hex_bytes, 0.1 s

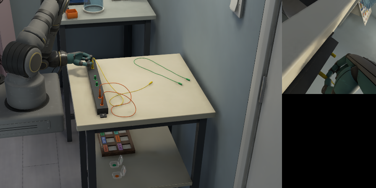R -171 913 1713, 94 16 -30, 31 -8 95, 0, tips 13 32 90, 16 45 92, 6 38 52. Base. Camera 965, 1 52 85, 100 -3 0

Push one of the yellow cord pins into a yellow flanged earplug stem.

800800800800800800FE3800800800800800800800800800800800800
